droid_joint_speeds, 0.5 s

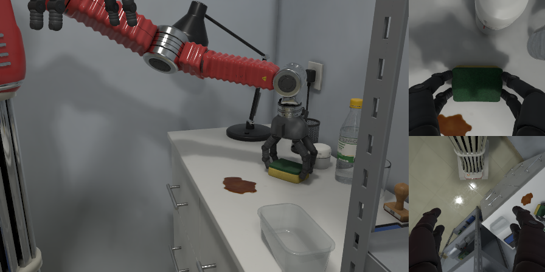R joints 92 7 -69 98 95 -111 3, 396 49 412, 0 0 -100, 0 100 0, 126, tips 18 -74 147, 18 74 147, -18 74 147, -18 -74 147. L joints 44 41 -32 48 -135 81 -19, 552 558 29, 2 10 -99, 98 -20 0, 85, tips 18 51 146, 18 -50 146, -18 -50 146, -18 51 146. Torso joints 561. Camera 838 -370 424, -48 82 -31, 86 51 0

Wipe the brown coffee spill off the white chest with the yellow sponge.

[0.00, 0.00, 0.00, 0.00, 0.00, 0.00, 0.00, 0.00, 0.000, 0.000, 0.000, 0.000, 0.000, 0.000, 0.000, 0.000, 0.000, 0.000, 0.000, 0.000, -0.16, 0.12, 0.11, 0.48, 0.02, 0.23, 0.11, 0.55, 0.000, -0.015, -0.001, 0.000, 0.016, 0.000, 0.000, 0.017, 0.000, 0.000, -0.016, 0.000, -0.001]
